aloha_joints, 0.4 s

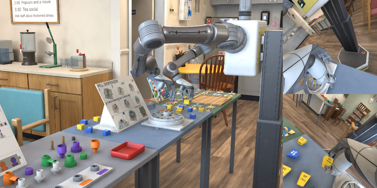R joints 64 52 -90 90 -76 88 40, 438 -232 113, 0 0 -100, -99 -13 0, 18, tips 15 26 134, 17 72 135, 7 48 68, -11 46 61. L joints 74 70 -101 110 -54 54 80, 406 199 201, 0 0 -100, 66 75 0, 53, tips 13 -16 134, 25 -86 136, 7 -86 136, -11 -86 131. Torso joints 823. Base. Camera -313 1921 600, 44 -88 -20, -89 -45 0
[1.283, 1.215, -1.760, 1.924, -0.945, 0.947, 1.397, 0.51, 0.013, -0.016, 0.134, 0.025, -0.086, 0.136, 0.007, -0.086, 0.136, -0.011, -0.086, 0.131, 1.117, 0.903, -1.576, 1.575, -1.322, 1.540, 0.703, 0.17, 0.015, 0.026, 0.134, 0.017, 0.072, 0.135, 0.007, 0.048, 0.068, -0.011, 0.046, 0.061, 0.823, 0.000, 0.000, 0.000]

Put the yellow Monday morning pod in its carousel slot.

[1.283, 1.216, -1.760, 1.925, -0.945, 0.946, 1.398, 0.52, 0.013, -0.016, 0.134, 0.025, -0.086, 0.136, 0.007, -0.085, 0.136, -0.011, -0.087, 0.131, 1.141, 0.676, -1.546, 1.541, -1.281, 1.486, 0.963, 0.03, 0.016, 0.038, 0.132, 0.018, 0.061, 0.133, 0.007, 0.049, 0.068, -0.012, 0.047, 0.060, 0.823, 0.000, 0.000, 0.000]
